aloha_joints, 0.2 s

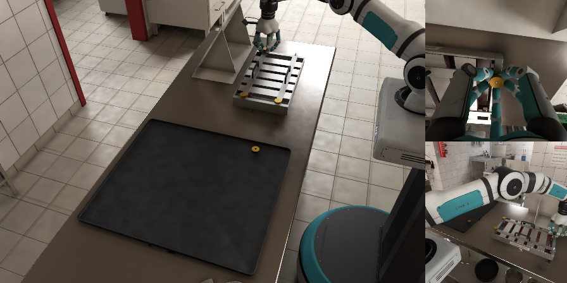R joints 37 67 45 0 68 99, 646 -440 60, 0 0 -100, -72 -69 0, 30, tips 0 -23 146, 23 -4 146, 15 18 146, -13 19 146, -23 -6 146. Torso joints 742. Base. Camera 296 1046 933, 28 -66 -69, -93 -36 -4
[0.645, 1.177, 0.777, 0.001, 1.186, 1.731, 0.19, 0.000, -0.023, 0.146, 0.023, -0.004, 0.146, 0.015, 0.018, 0.146, -0.013, 0.019, 0.146, -0.023, -0.006, 0.146, 0.742, 0.000, 0.000, 0.000]

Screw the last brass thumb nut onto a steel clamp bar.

[0.645, 1.179, 0.774, 0.001, 1.187, 1.731, 0.20, 0.000, -0.024, 0.147, 0.023, -0.007, 0.147, 0.015, 0.019, 0.146, -0.014, 0.019, 0.146, -0.023, -0.007, 0.146, 0.742, 0.000, 0.000, 0.000]
